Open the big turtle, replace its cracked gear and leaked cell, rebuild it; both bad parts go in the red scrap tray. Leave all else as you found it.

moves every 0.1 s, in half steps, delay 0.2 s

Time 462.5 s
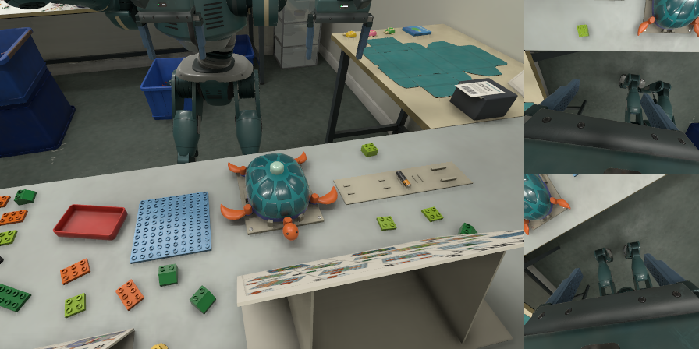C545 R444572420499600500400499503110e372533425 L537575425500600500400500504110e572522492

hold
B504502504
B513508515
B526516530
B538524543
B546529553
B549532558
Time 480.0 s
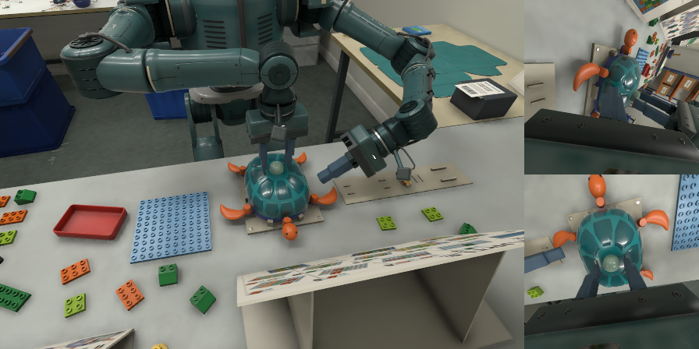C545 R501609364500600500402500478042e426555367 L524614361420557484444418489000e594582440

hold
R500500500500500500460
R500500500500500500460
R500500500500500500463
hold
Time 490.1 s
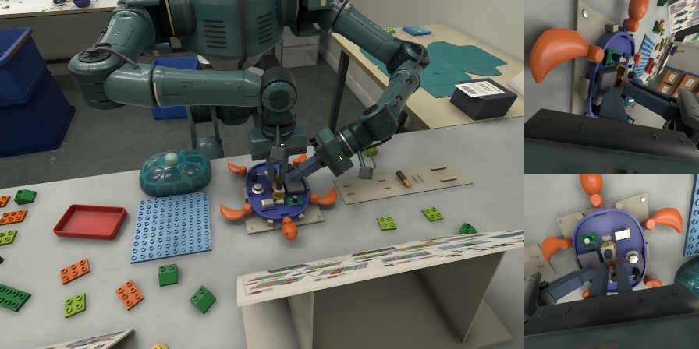C545 R501618363500600499402500481015e427559367 L510619367419557484444418489000e593586440

R500490500
R500482500
R500476500
R500482500
hold
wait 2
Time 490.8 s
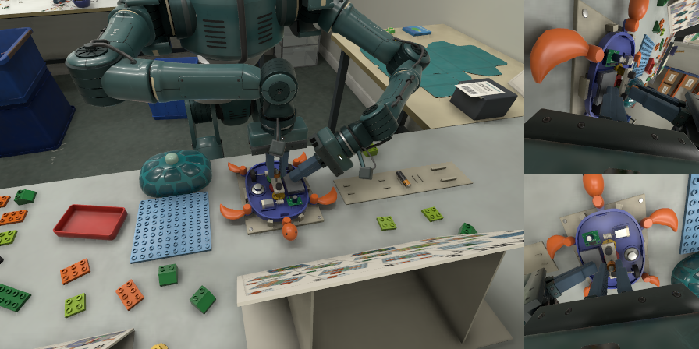C545 R501615363500600499402500481015e427557367 L510619367419557484444418489000e593586440

hold
hold
R501502498
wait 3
R499486506
R500474516
R504482539
R507504563502500501500
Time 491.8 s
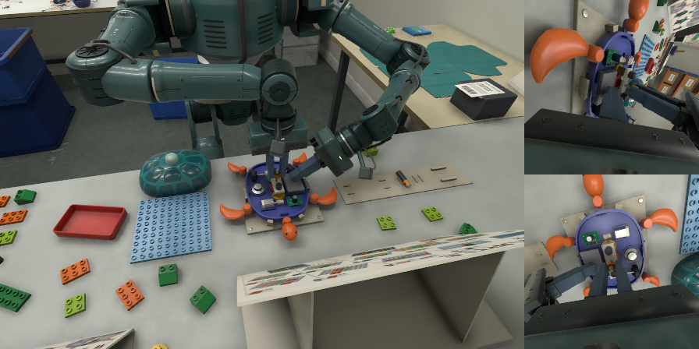C545 R501613364500600499402500481015e427556367 L510619367419557484444418489000e593586440

R508518586
R509526598
R510528599
R508530591
R506534569e525514504
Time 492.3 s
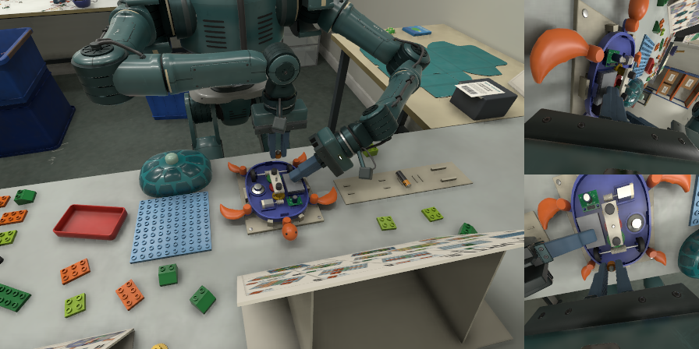C545 R503616384500600499402500481015e432558368 L510619367419557484444418489000e593586440

R504538543e520512504
R503548520e510522503
R502554505
R500544500
R501528498500500500515
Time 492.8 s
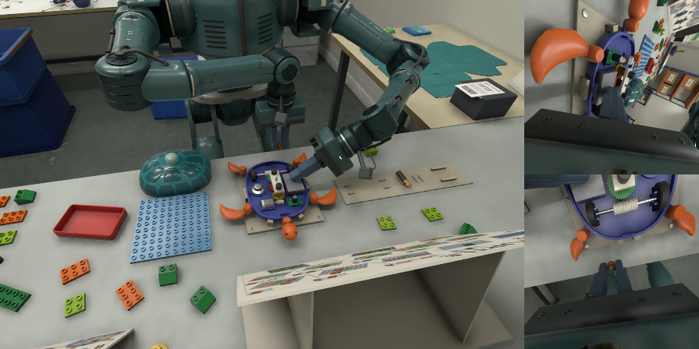C545 R505626398500600500402500481015e436563369 L510619367419557484444418489000e593586440

R501512498500500500509
hold
hold
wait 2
R498482499
R499462497
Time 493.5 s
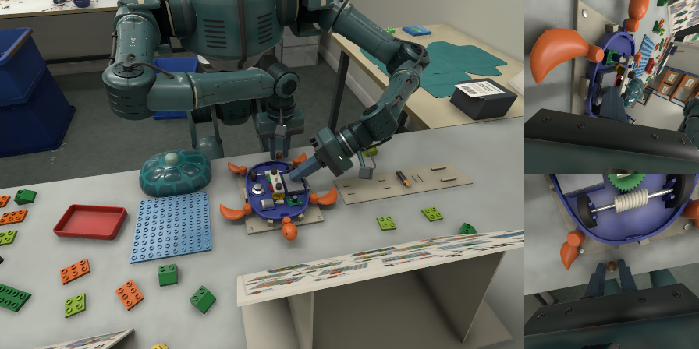C545 R505631398500600500402500481024e436565369 L510619367419557484444418489000e593586440

R499446493
R497446485
R495456463
R492468443
R487472423
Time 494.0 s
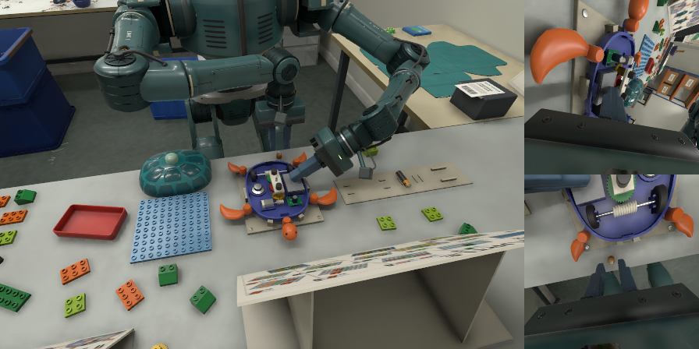C545 R504620395500600500402500481024e434559368 L510619367419557484444418489000e593586440

R487470411
R487472414
R488480425
R491502450
R496522470
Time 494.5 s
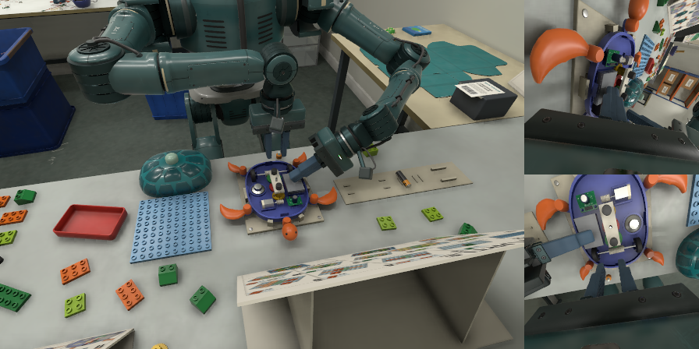C545 R501613375500600500402500481024e426555367 L510619367419557484444418489000e593586440

R499534488
R500532496
R501520498
hold
R500502500501500498500
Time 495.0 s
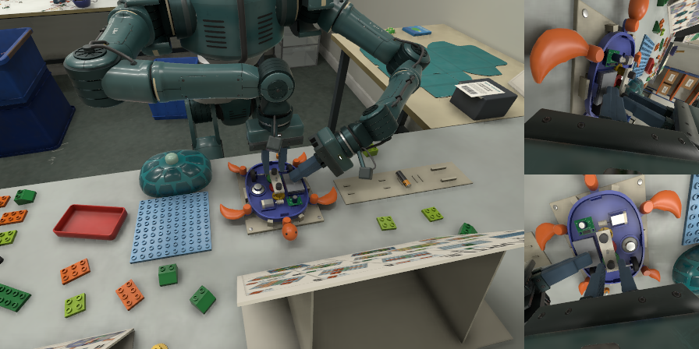C545 R500618369499600500402499481024e426558367 L510619367419557484444418489000e593586440

R500500500501500498476
hold
hold
hold
hold
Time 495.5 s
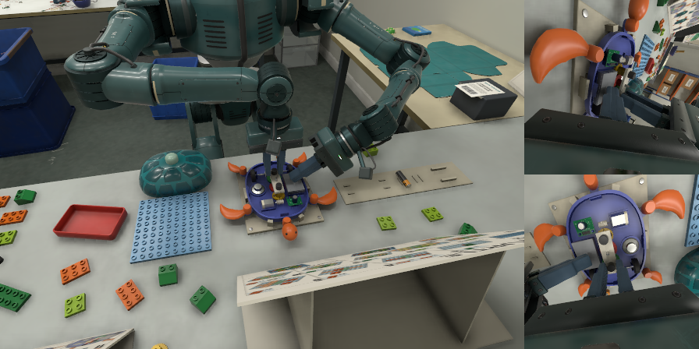C545 R500618369500600500402500481013e425558367 L510619367419557484444418489000e593586440

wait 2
L498510499
R498494499
R498490499
R500482500
R500484500
R500488500
hold
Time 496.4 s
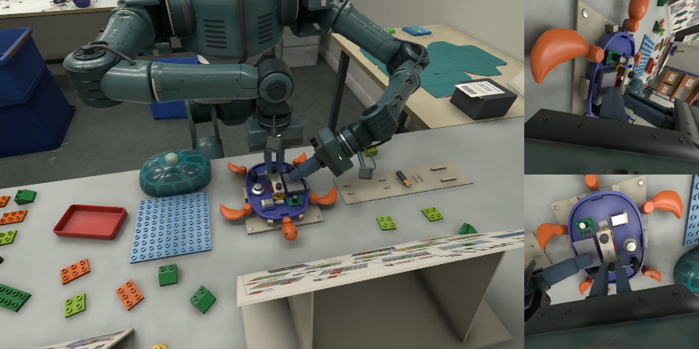C545 R500616369500600500402500481013e425557367 L510619367419557484444418489000e593586440

hold
hold
R497496514
R494492536
R489500562
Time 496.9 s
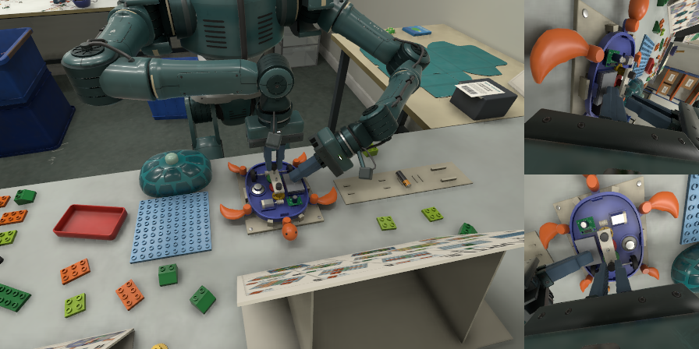C545 R500615370500600500402500481013e425556367 L510619367419557484444418489000e593586440

R487514584
R486524590
R488528582
R490534561
R494540536500500500500
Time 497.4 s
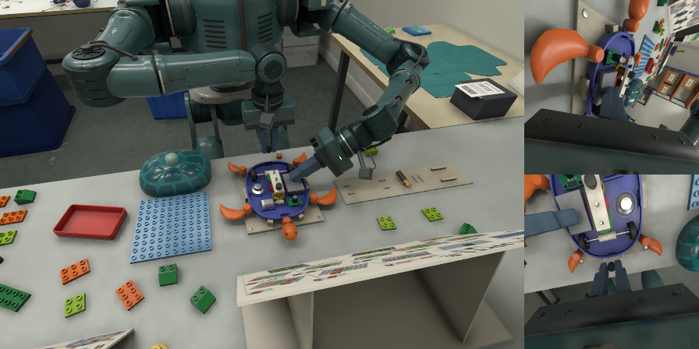C545 R496619392500600500402500481013e425558367 L510619367419557484444418489000e593586440

R498550517
R500554504
R501544498
R501528498500500500514
R500512500500500500510
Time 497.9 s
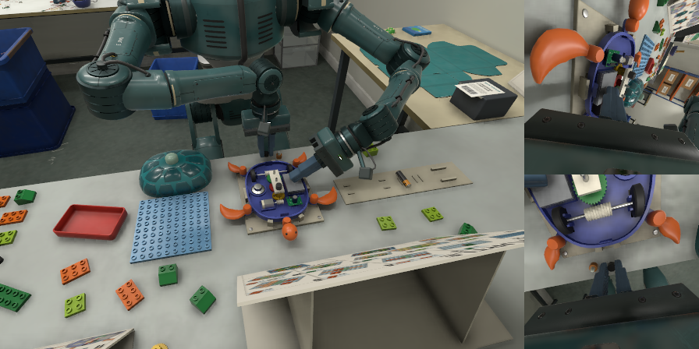C545 R496630396500600500402500481013e427565368 L510619367419557484444418489000e593586440

hold
hold
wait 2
R499490497
R499474497
R500452496
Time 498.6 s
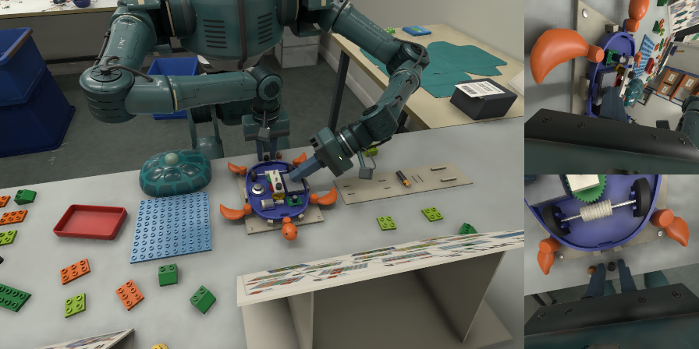C545 R496631396500600500402500481023e427565368 L510619367419557484444418489000e593586440

R502440492
R504448475
R508466456
R510474431
R516474411
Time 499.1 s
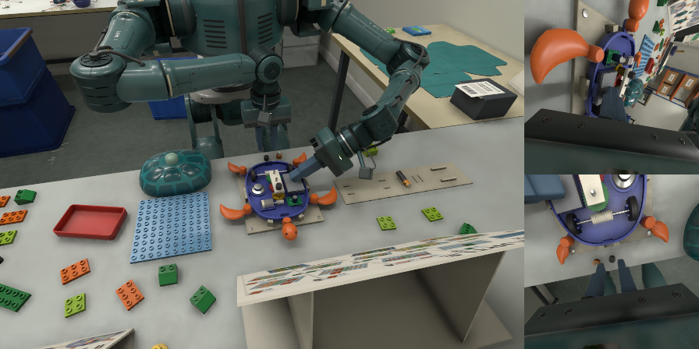C545 R496619392500600500402500481023e426559367 L510619367419557484444418489000e593586440

R518474399
R516478398
R514482406
R514490419
R511508442
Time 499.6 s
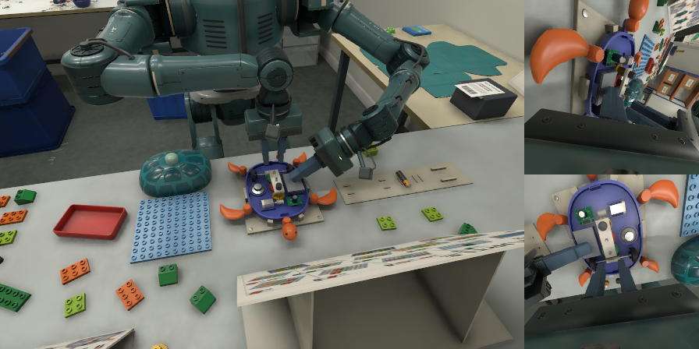C545 R501612366500600500402500481023e426556367 L510619367419557484444418489000e593586440

R506526467
R503536486
R502532496
R501520498
hold
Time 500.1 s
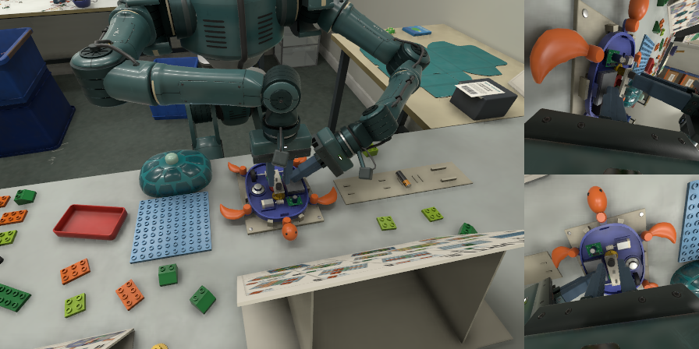C545 R502617357500600500402500481023e428558368 L510619367419557484444418489000e593586440

hold
R500500500500500500477
hold
hold
hold
